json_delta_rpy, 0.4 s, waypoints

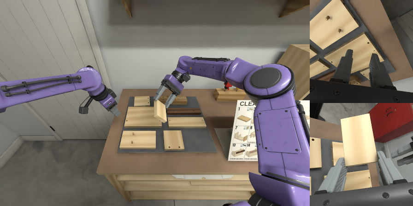R 532 -165 228, -44 70 -57, 18 69 70, 59. L 574 55 182, 13 -22 -97, 87 50 0, 34. Base. Head -15 43. Camera 130 -22 616, 70 -20 -68, -27 -96 0

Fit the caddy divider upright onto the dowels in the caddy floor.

{"right": {"position": {"x": 0.2, "y": 0.4, "z": 0.1}, "rotation": {"roll": 0.2, "pitch": 0.1, "yaw": -0.2}, "grip": 0.52}, "left": {"position": {"x": -9.4, "y": -17.4, "z": 9.6}, "rotation": {"roll": -4.1, "pitch": 3.5, "yaw": 4.9}, "grip": 0.39}}
